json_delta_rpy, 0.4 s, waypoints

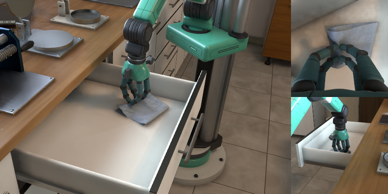R 576 268 769, 0 0 -100, -30 96 0, 0, tips 19 -9 146, 18 7 146, -18 6 147, -18 -8 147. Camera 1143 1090 1433, -50 -67 -55, -82 57 5

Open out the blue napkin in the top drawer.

{"arm": {"position": {"x": -8.1, "y": 25.2, "z": 53.0}, "rotation": {"roll": 0.0, "pitch": 0.1, "yaw": 0.0}, "thumb": {"thumb_x": 0.0, "thumb_y": 4.9, "thumb_z": -1.8}, "index": {"index_x": 0.0, "index_y": -9.8, "index_z": -4.0}, "middle": {"middle_x": 0.0, "middle_y": -11.7, "middle_z": -5.2}, "ring": {"ring_x": 0.0, "ring_y": 11.7, "ring_z": -5.3}}}
